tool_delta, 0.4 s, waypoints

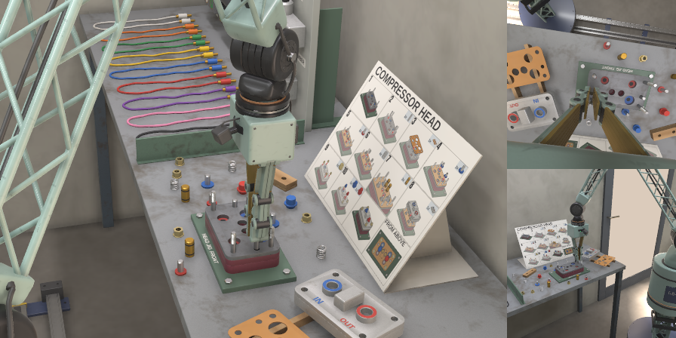R 29 833 1224, -1 100 0, -29 0 96, 8. Base. Camera 930, 1 50 86, 100 -3 0

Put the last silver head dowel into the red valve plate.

R499500523500499502492 B500500500
